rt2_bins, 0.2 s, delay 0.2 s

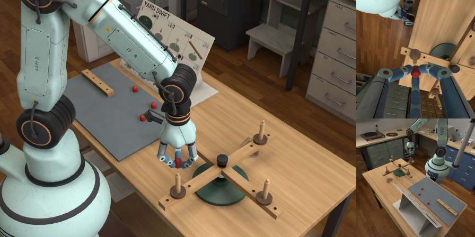R 134 -320 215, 0 0 -100, 88 -47 -1, 16, tips 0 -15 146, 14 8 146, -14 8 146. Base. Camera -505 -771 1039, 62 43 -65, 57 -82 -1

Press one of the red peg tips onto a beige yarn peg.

0 128 128 128 128 128 128 253 128 128 128 128 128 128 128 128 128 128 128 128
